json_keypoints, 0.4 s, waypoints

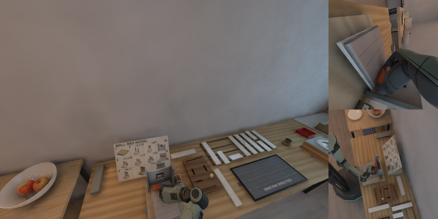R 374 -220 95, 65 -19 -73, 25 97 -3, 40, tips 19 15 149, 19 95 150, 8 54 78, -14 52 69. Base. Head -30 33. Camera 107 -44 935, 73 -41 -55, -50 -87 0
{"arm": {"points": [295.9, -196.9, 182.6, 366.9, -249.5, 96.1, 382.0, -191.0, 94.0], "thumb": [19.0, 15.2, 148.5], "index": [18.8, 95.4, 149.8], "middle": [8.0, 54.1, 77.5], "ring": [-13.8, 51.6, 69.2]}, "base": [0.0, 0.0, 0.000], "head": [-0.518, 0.578]}

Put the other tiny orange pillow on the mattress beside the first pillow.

{"arm": {"points": [284.8, -194.1, 182.9, 355.5, -247.9, 96.4, 371.1, -187.3, 94.1], "thumb": [20.0, 15.2, 148.5], "index": [19.8, 99.9, 149.8], "middle": [8.0, 53.1, 87.7], "ring": [-13.8, 49.6, 77.9]}, "base": [0.2, 0.0, 0.000]}
